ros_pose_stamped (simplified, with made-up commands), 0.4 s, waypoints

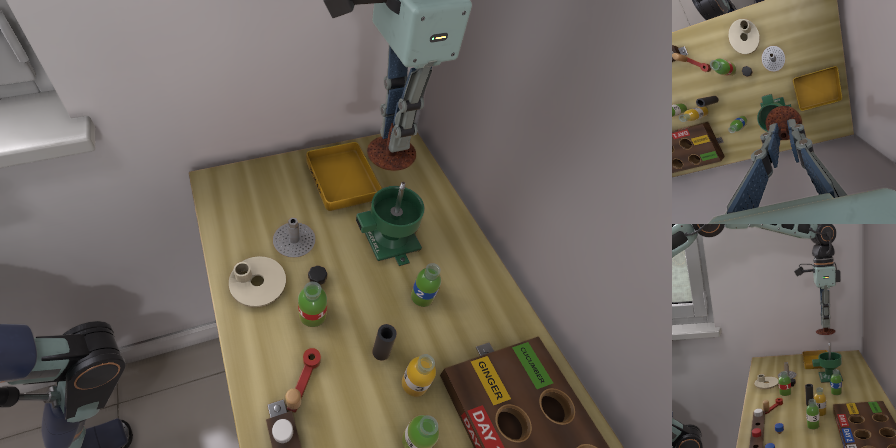R 687 -4 196, 0 -1 -100, 18 98 -1, 16. Camera 393 -346 571, 32 52 -79, 88 -48 4
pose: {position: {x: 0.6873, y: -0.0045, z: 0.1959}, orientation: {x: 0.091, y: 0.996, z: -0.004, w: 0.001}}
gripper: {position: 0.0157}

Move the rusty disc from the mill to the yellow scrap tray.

pose: {position: {x: 0.6838, y: 0.0903, z: 0.1780}, orientation: {x: 0.090, y: 0.996, z: -0.003, w: 0.001}}
gripper: {position: 0.0000}
